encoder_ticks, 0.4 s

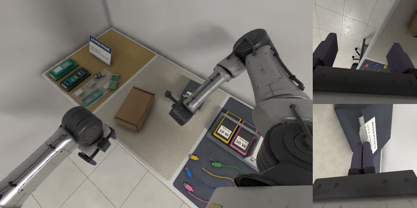R joints 68 67 -120 127 30 -108 71, 301 -448 89, 10 -78 -62, 8 -61 79, 0. L joints 76 11 -88 101 79 -97 97, 430 -31 197, -5 10 -99, 14 -98 -10, 94. Torso joints 453. Base. Head -52 61. Camera 201 -51 735, 30 -38 -87, -78 -62 0
2823,2805,681,3497,2386,819,2851,0,2909,2176,1041,3192,2944,946,3157,94,453,0,0,2048,1460,2740

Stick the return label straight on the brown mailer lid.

2827,2799,684,3480,2419,817,2816,0,2909,2176,1042,3191,2944,946,3157,94,453,0,0,2048,1459,2739
